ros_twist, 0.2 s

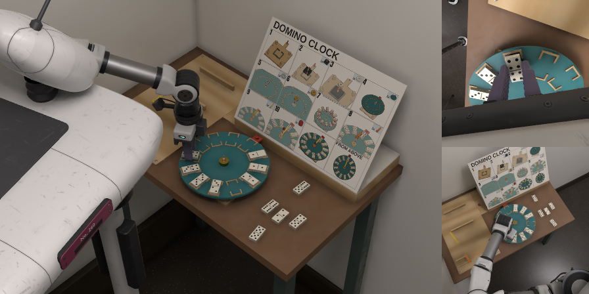R 627 2 53, 0 0 -100, 97 25 0, 21. Base. Camera -527 -735 1422, 62 35 -70, 47 -88 -2

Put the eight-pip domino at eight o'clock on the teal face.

twist: {linear: {x: 0.000, y: 0.001, z: -0.024}, angular: {x: 0.00, y: 0.00, z: 0.00}}
gripper: {position: 0.000}
cmd_vel: {linear: {x: 0.000, y: 0.000}, angular: {z: 0.00}}
